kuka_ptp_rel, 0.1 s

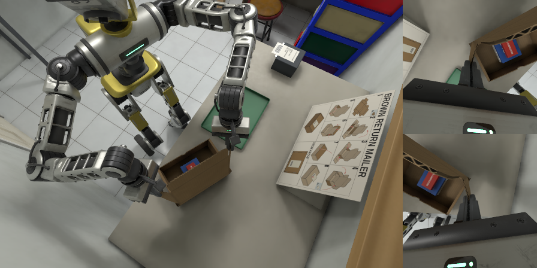R joints 75 48 -52 101 -110 100 8, 520 -246 1043, 38 4 -92, 55 -81 19, 3. L joints 107 18 -98 77 -86 72 7, 569 28 1042, 34 -16 -93, -76 -63 -17, 2. Torso joints 393. Base. Camera 646 -188 1702, -25 25 -94, 68 74 1

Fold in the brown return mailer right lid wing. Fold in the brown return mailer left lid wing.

R: PTP_REL {A1 0.99, A2 -0.97, A3 -1.27, A4 0.12, A5 -0.37, A6 1.15, A7 7.86}
R: GRIP(3.5)
L: PTP_REL {A1 0.36, A2 -1.07, A3 -0.40, A4 -0.18, A5 -0.07, A6 0.82, A7 6.94}
L: GRIP(3.5)
